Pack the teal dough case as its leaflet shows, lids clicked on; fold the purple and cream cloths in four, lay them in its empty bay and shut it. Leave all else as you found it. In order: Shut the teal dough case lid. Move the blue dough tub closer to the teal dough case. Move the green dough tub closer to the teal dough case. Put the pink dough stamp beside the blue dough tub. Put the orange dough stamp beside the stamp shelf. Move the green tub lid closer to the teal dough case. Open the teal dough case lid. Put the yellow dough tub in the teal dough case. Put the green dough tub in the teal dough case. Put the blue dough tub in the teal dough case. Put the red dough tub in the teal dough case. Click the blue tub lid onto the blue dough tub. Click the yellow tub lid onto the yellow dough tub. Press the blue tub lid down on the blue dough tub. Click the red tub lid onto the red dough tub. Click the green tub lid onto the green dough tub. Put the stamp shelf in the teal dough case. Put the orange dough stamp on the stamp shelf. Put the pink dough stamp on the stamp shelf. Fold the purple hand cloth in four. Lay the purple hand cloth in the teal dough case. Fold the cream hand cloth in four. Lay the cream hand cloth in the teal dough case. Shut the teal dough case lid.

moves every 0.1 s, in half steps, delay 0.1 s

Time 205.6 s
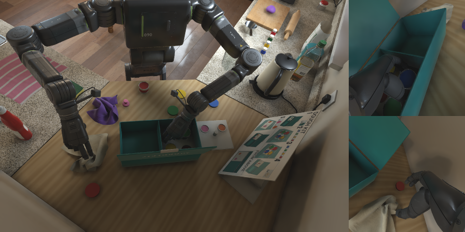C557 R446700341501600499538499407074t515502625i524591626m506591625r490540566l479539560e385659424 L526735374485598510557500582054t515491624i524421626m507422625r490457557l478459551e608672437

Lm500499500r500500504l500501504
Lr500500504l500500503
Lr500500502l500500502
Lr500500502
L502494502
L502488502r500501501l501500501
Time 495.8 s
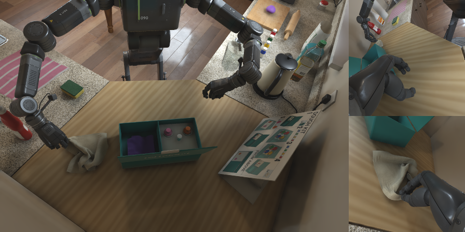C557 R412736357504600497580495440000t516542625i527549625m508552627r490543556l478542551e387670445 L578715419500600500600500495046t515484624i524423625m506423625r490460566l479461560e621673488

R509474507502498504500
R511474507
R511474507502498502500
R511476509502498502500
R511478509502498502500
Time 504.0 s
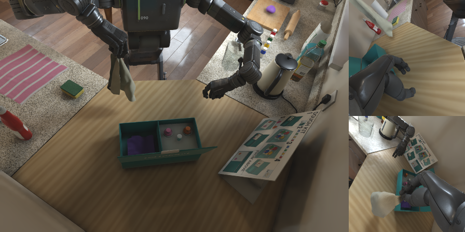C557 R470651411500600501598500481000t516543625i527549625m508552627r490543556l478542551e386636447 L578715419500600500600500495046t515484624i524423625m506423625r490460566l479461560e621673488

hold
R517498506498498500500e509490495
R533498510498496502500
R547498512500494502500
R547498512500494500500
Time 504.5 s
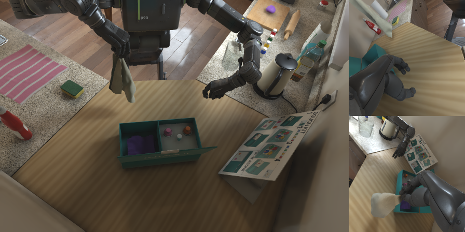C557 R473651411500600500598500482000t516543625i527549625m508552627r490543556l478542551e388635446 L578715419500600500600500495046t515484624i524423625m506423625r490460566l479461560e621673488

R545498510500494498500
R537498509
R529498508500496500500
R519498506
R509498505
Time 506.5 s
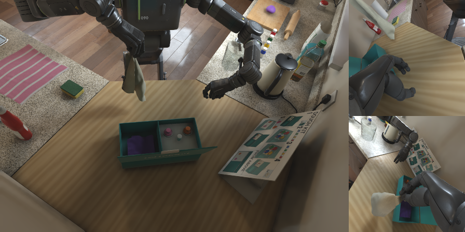C557 R485651413500600500599500487000t516543625i527548625m508552627r490543556l478542551e395633441 L578715419500600500600500495046t515484624i524423625m506423625r490460566l479461560e621673488

hold
hold
hold
hold
hold
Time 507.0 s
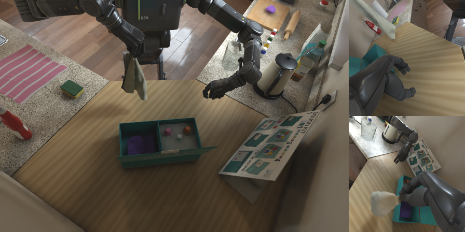C557 R485651413500600500599500487000t516543625i527548625m508552627r490543556l478542551e395633441 L578715419500600500600500495046t515484624i524423625m506423625r490460566l479461560e621673488

hold
hold
hold
hold
hold
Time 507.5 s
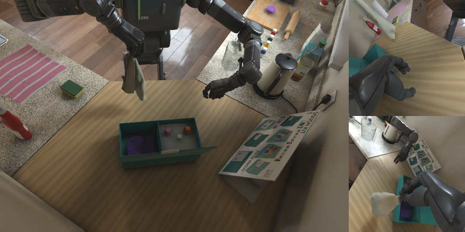C557 R485651413500600500599500487000t516543625i527548625m508552627r490543556l478542551e395633441 L578715419500600500600500495046t515484624i524423625m506423625r490460566l479461560e621673488

hold
hold
hold
hold
hold
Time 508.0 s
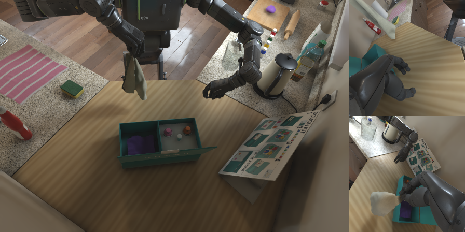C557 R485651413500600500599500487000t516543625i527548625m508552627r490543556l478542551e395633441 L578715419500600500600500495046t515484624i524423625m506423625r490460566l479461560e621673488

hold
hold
hold
hold
hold
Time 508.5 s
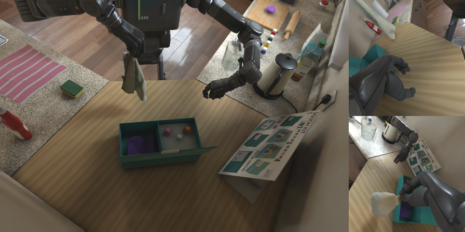C557 R485651413500600500599500487000t516543625i527548625m508552627r490543556l478542551e395633441 L578715419500600500600500495046t515484624i524423625m506423625r490460566l479461560e621673488

hold
hold
hold
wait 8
R500498502500498500500 L496492502504498502500t500499500
R500496504500494500500 L492486499505494505500t500498500i500502500m500502500
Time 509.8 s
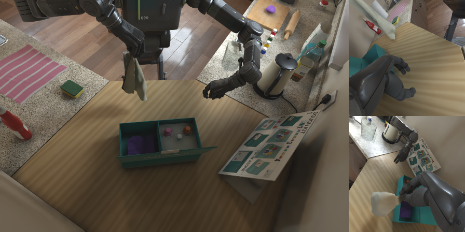C557 R485651413500600500599500487000t516543625i527548625m508552627r490543556l478542551e395633441 L578715419500600500600500495046t515484624i524423625m506423625r490460566l479461560e621673488

R499494506500490500500 L486478498509490507500t501494500
R497492506500486500500 L482474498511488509500t500498500
R499490508500484500500 L478468497515486512500t500497500i500502500m500501500
R499488508500480498500e506496497 L476462495519484512500t501489498i499506499m500506499r500500497l500500498
R499488510500480500500 L474462495519482512500t500498500i500504500m500503500r499500500l501500500
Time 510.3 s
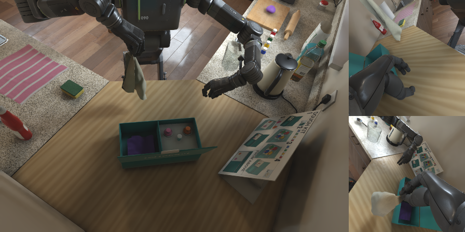C557 R484650414500600500600500495000t516543625i527548625m508552627r490543556l478542551e396633440 L575710418493600507600506503040t515480624i524425625m506425625r490460566l479461560e619672486

R499486508500480500500 L474462495520480515500t500495499m500503500r500500499l501500500
R499488510500480500500 L474464495518482514500t499503501i500499501m500500501r500500502l500500501
R499488510500480500500 L474464495518482514500t500497500i500501500m500502500r500500501
R499490508500480500500 L476466495518482514500t501488498i499507499m500506499r500500498l500500498
R499488508500480500500 L474468497518480514500t500502500i500501500m500501500r500500501l501500500
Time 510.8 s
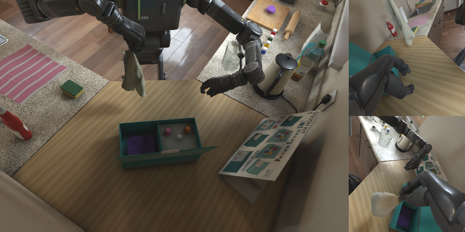C557 R484648415500600500599500512000t516543625i527548625m508552627r490543556l478542551e398632439 L568702417481596521597515519031t515475624i524429625m506429625r490460566l479461559e617671482

R501488508500478500500 L474468495518482514500r500500501l500500501
R501488510500478500500 L474468497518482514500m500497501l500500501
R499488510500480500500 L474470495520482515500
R499488510500480500500 L476472497520480515500
R499488510500480500500 L474474497518482514500e500496500
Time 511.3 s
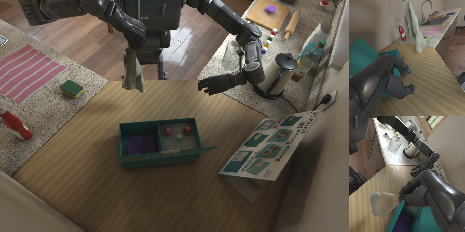C557 R485645417500600500596500528000t516543625i527548625m508552627r490543556l478542551e401632437 L562694416466589531590522537032t515476624i523430625m506430625r490460566l478461560e616671481

R499488508500478500500 L476474497518482514500
R499488508500480500500 L476476497518482514500
R499488508500480500500 L476478497520480515500
R499490510500480500500 L474480497518480514500
R499488510500480500500 L474482497518482514500
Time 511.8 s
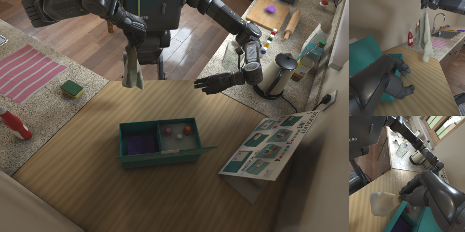C557 R485643418500600500590500544000t516543625i527548625m508552627r490543556l478542551e405632435 L556689415451578539581525553032t515477624i524430625m506430625r490460566l478461559e616672481

R501490508500480500500 L476484499517484512500
R499490508500482500500 L480486500515486512500
R499492506500488500500 L484488500511488507500
R499494506500492500500e506492501 L488492501509492507500
hold
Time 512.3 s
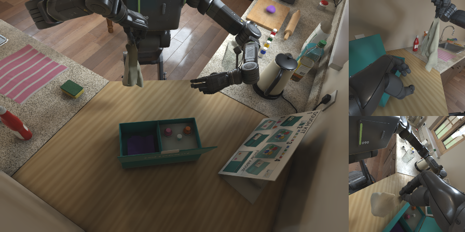C557 R485641419500600500583500556000t516543625i527548625m508552627r490543556l478542551e408632433 L550685414438567541571524566032t515477624i524430625m506430625r490460566l478461559e617673482

L496498502502498502500
hold
hold
L500498502
hold
hold
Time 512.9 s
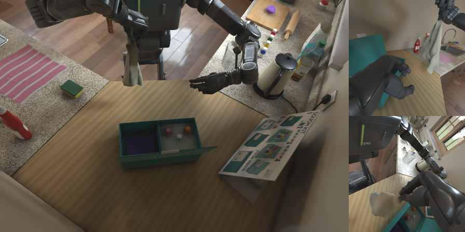C557 R485641420500600500582500558000t516543625i527548625m508552627r490543556l478542551e408631434 L550684414436565541569524569032t515477624i524430625m506430625r490460566l478461559e617674483

L502498504
hold
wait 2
R498496504 L492498501502498500500
L484498500504496502500
R498492504500502500500 L472498501507494505500
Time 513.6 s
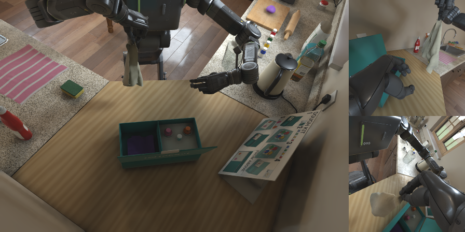C557 R485641420500600500582500558000t516543625i527548625m508552627r490543556l478542551e408631434 L550684414436565541568524569032t515477624i524430625m506430625r490460566l478461559e617674483

R498492504500504500500 L464496500509490507500m500499500
R500490502500506500500 L456496499511488509500e498506502
R500490504498506500500 L450496500513486512500t500501500i500499500e498506500
R500490504498508500500 L448496500513486512500
R498490504500508500500 L446498499515484512500
